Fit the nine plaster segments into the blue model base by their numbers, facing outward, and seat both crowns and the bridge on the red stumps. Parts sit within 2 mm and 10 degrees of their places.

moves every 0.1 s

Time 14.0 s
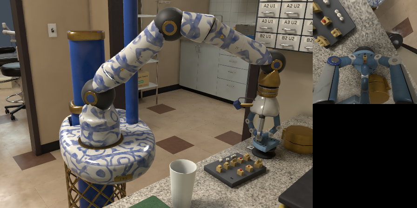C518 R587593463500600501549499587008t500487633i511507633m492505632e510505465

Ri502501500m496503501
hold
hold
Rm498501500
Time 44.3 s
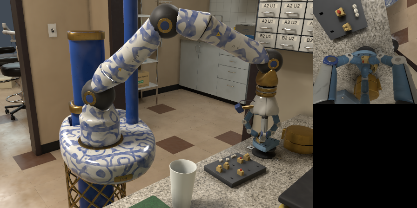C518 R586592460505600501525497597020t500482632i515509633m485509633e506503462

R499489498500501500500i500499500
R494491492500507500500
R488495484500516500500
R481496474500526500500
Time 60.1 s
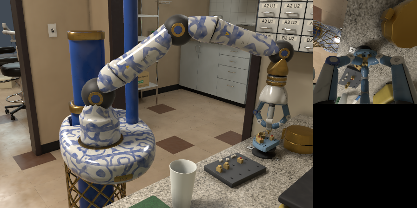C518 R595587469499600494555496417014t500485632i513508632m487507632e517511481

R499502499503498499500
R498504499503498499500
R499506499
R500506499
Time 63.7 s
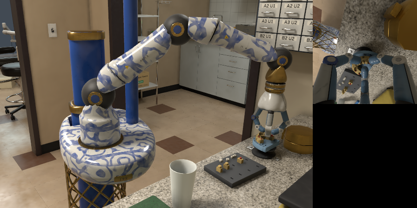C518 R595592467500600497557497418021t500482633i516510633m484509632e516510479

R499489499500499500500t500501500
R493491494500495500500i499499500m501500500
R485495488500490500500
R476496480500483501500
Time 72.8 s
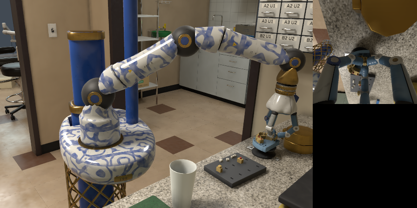C518 R599592464496600500521501402011t500487632i512507633m488507633e523519477

Rt500499500i501500500m499500500
Rt500498500i501501500m499501500
hold
hold
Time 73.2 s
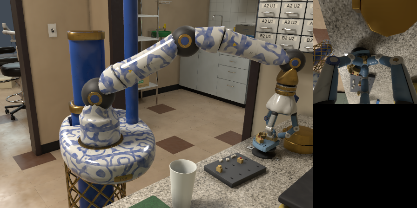C518 R599592463496600500520501402013t500486631i513508633m487507633e523519477

Rt500499501
Rt500496502i503501500m497501500
Rt500495502
Rt500495502
Rt500495502
hold
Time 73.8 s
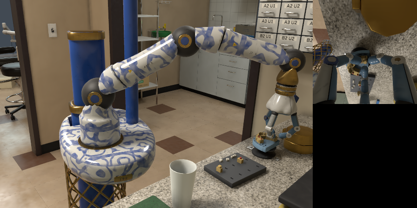C518 R599592464496600500521501402020t500482633i515509633m485508633e523519477

R500497499t500501500
R500494499
R500491500
R499489500500499500500
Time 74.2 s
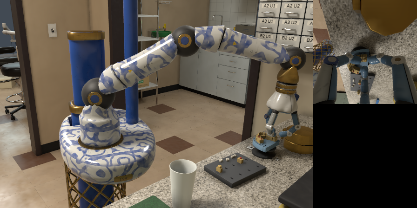C518 R599590463496600500521501402020t500482633i516509633m485508633e522519477

R494492496500493499500
R488495492500486499500
R480497487501477498500
R475498483501469498500
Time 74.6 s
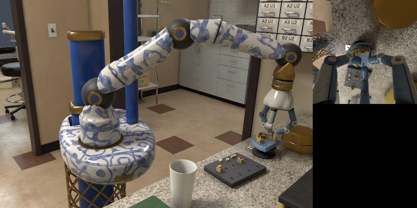C518 R594588460498600499541500409020t500482633i516509633m485508633e517511476

R468498479500462498500
R464498476499457497500
R463499476498455497500
R464501476498455498500
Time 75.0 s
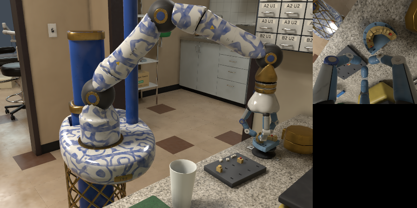C518 R580588450504600497586495449020t500482633i516509633m485508633e503499470

R467506478498459499500m500501500
R471510480498465499500
R478515486498474499500
R485518491498482499500
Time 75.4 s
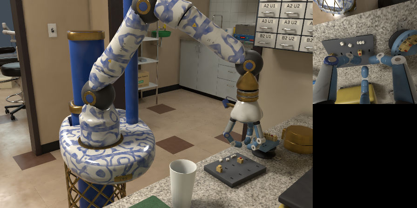C518 R567592442508600496600492500020t500482633i516509633m485509633e493493465

R492515495499491500500
R497509498
R500505500
R500502500
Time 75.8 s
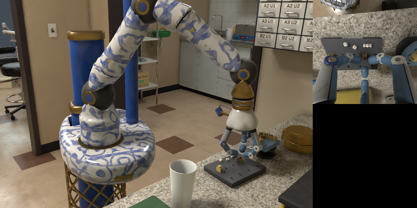C518 R565597440508600496599492508020t500482633i516509633m485509633e494493464

R500500500500500500500
hold
R500500500
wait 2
R500503500
R500506499
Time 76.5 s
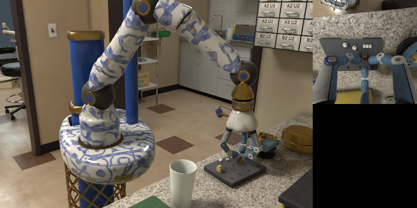C518 R565598440508600496599492508020t500482633i516509633m485509633e494494464

R500507499
R500506500
R499505500
R500504500
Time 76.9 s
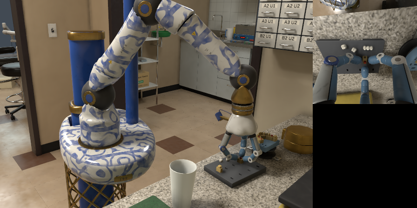C518 R565601440508600496599492508020t500482633i516509633m485509633e495494463

R500503500
hold
hold
Rt500503500i497498500m502498500
Rt500505500i495497500m504497500
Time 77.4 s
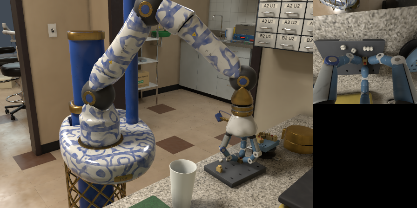C518 R565601440508600496599492508017t500484633i514508633m485508633e496495463

Rt500505500m504497500
Rt500505500i495497500m505497500
Rt500500499i499499499m505498500
Rt500501499i497498498m502499499
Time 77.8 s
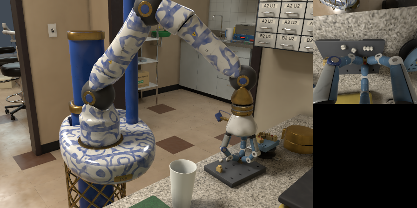C518 R565601440508600496599492508011t500486634i513507634m489506634e495495463

Rt500503497i495497496m503499497
hold
Rm502499498
hold
hold
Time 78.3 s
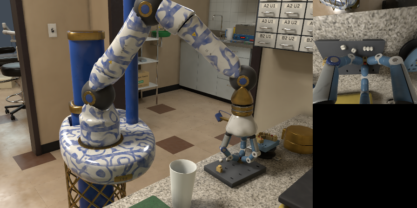C518 R565601440508600496599492508011t500486633i512507634m489506632e496495463

R500498500
R500495500
R500492500
R500490500
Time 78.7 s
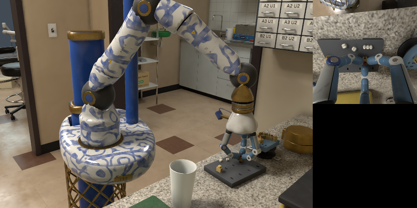C518 R565599440508600496599492508011t500486633i512507634m489506633e495494463

R500488500
R501485500500499500500
R504481502500493501500
R507478505500486501500
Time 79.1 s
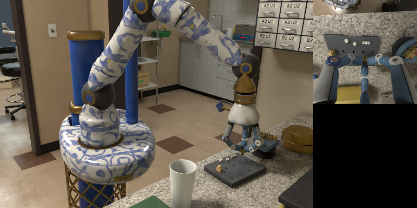C518 R566591441508600496599493515011t500486633i512507634m489506633e493493464

R512479509500477501500e501500502
R517482512500468501500
R522488515500461501500
R524492515501456501500
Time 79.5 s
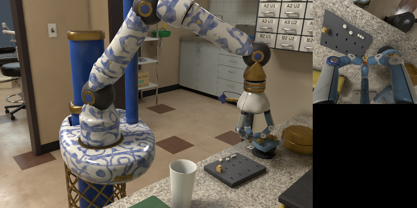C518 R574584447507600500578495562011t500486633i512507634m489506633e495494463

R524495517501454500500
R523498517501455499500
R522500515501459499500
R519501512501465499500
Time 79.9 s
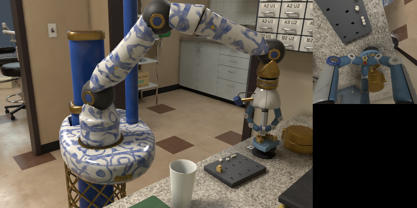C518 R584584454505600505525494597011t500486633i512507634m489506633e502500459

R514502510501473498500
R509503507500482498500
R504506504500491499500
R501509501
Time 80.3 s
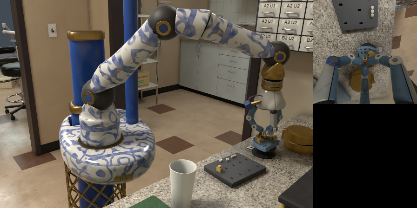C518 R588586456505600506501494600011t500486633i512507634m489506633e506504458

R500508500
R500504500
R500501500
Rt500503499i496496497
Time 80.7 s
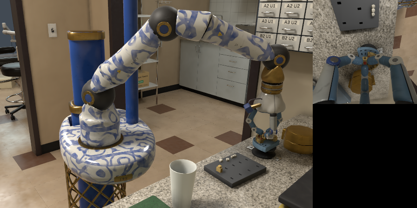C518 R588588456506600506502494600011t500486633i512507634m489506633e506505457

hold
hold
R499503500499499499500
R499506500
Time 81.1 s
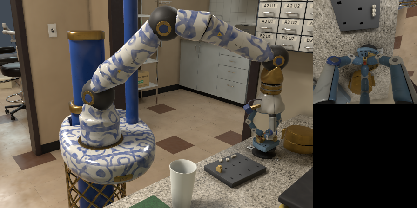C518 R588589456506600506501494600011t500486634i512507634m489506632e506504457

R499506500499499500500
R500505500
R500503501
hold
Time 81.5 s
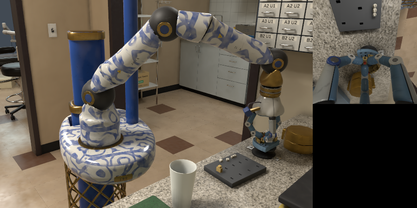C518 R588591456506600505500495600011t500486634i512507634m489506632e506505457

R499501501
hold
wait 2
R500500501
hold
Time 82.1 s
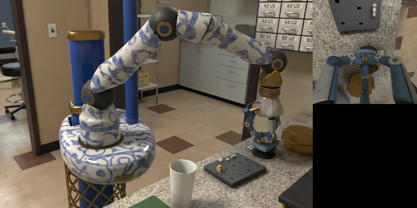C518 R587591457506600505500495600011t500486634i512507634m489506632e506505457

R499500500
hold
R500501500
R500502500i496496496m501499499
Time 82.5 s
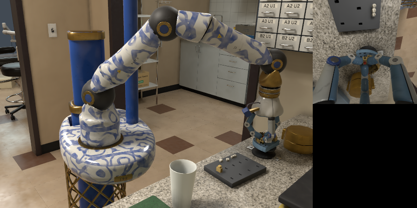C518 R587591457506600505500495600011t500486634i512507634m489506632e506505457

R500502500
R500503500
hold
hold
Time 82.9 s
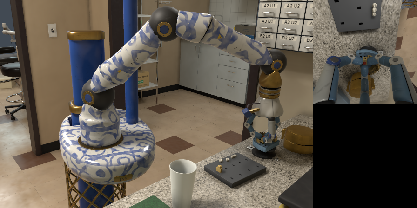C518 R587591457506600505500495600011t500486634i512507633m488506632e506505457

R500500500
R500499500
R500498500
R499497500
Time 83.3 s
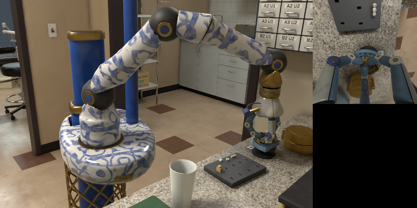C518 R587591457506600505500495600011t500486634i512507633m488506632e506505457

hold
R500499501
hold
R500500500
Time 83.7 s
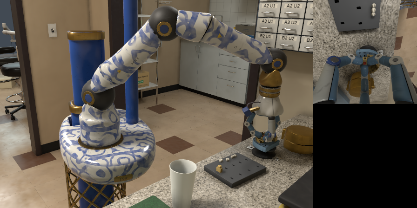C518 R587591457506600505500495600011t500486634i512507633m488506632e506505458

R500501500t500504497i496496498m502499500
R500502500
hold
R499501500
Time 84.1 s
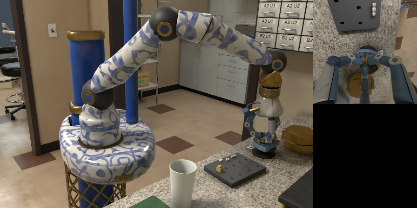C518 R587591457506600505500495600011t500486633i512507634m488506633e506505458

R499502500
R500503500
hold
hold
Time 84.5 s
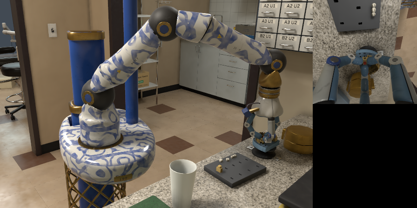C518 R587591457506600505500495600011t500486633i512507634m488506632e506505457

R500501500
R500499500
R500498500
R500498500
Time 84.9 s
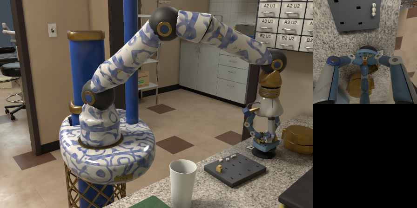C518 R587591457506600505500495600011t500486633i512507634m488506633e506505458

hold
hold
R500500499
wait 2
R500501500
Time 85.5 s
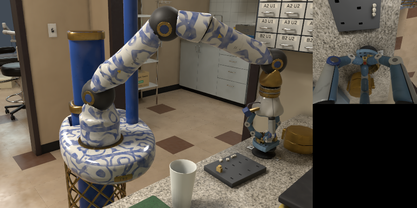C518 R587591457506600505500495600011t500486633i512507634m488506633e506505457

R500502500
R500502500
R500501500
R500502500
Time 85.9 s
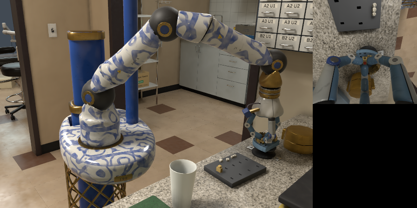C518 R587591457506600505500495600011t500486633i512507634m488506633e507505457

hold
hold
R500500500
R500498500
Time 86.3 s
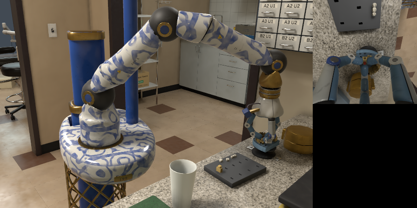C518 R587592457506600505500495600011t500486633i512507633m488506633e507505457

R500496500
R500494500
R500493500
R500493500t500503498i497497498m503498498
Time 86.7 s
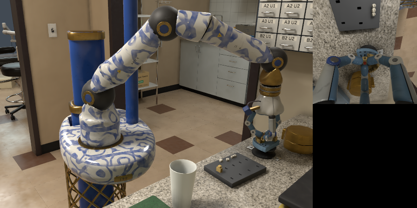C518 R588589457506600505500495600011t500486633i512507634m488506633e506504458

R500495500
R500497500
R500498500
hold
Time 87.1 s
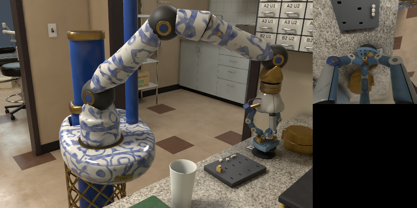C518 R588588457506600505500495600011t500486633i512507634m488506633e506504458

hold
hold
R500503499501500499500
R499505498501501498500
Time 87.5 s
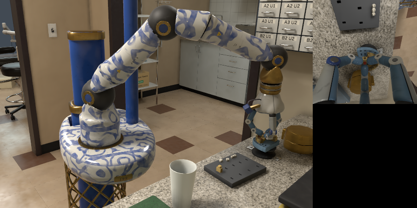C518 R588589457507600506500494600011t500486633i512507634m488506633e506504457

R499505498
R500505500500500499500
R500504501
hold
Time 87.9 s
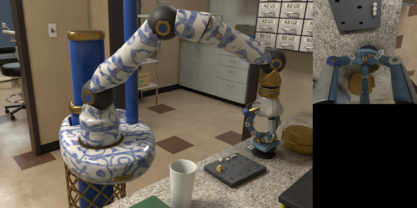C518 R588591456508599506501494600011t500486633i512507634m488506633e505504457

R499501501
hold
R499500501
hold
